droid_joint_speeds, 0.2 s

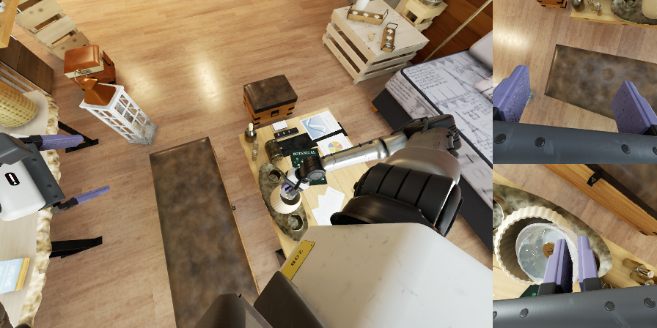R joints -38 66 -24 125 48 -30 111, 177 -296 278, 19 49 -85, 94 17 31, 10. L joints 65 30 -37 110 90 -92 130, 496 79 738, 9 -67 -73, -84 35 -42, 94. Torso joints 306. Camera 197 -42 1029, 24 -27 -93, -75 -66 0

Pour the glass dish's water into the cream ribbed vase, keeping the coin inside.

[-0.18, 0.04, 0.07, -0.02, -0.08, 0.35, -0.08, 1.00, 0.00, 0.00, 0.00, 0.00, 0.00, 0.00, 0.00, 0.00, 0.000]
